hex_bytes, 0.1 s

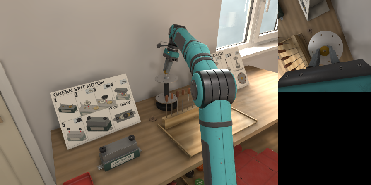R 134 400 1045, -30 95 -9, -29 0 96, 29. Base. Camera 651, -4 46 89, 100 8 0

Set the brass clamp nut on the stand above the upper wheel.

7F27FE8267FA7F87FEFF8800800800
